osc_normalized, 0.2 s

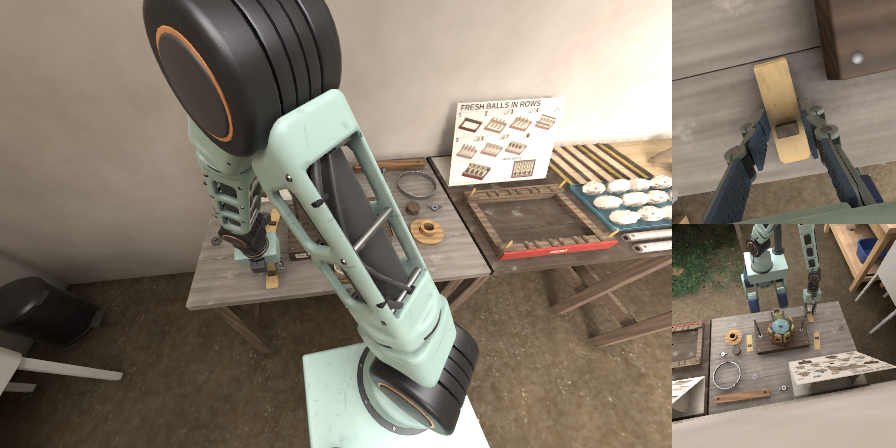R 377 244 25, 21 -1 -98, -2 -100 0, 35. Base. Camera -5 121 668, 62 -12 -78, -19 -98 0

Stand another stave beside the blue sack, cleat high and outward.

[0.000, -0.002, 0.066, 0.000, 0.000, 0.000, 0.61, 0.000, 0.000, 0.000]
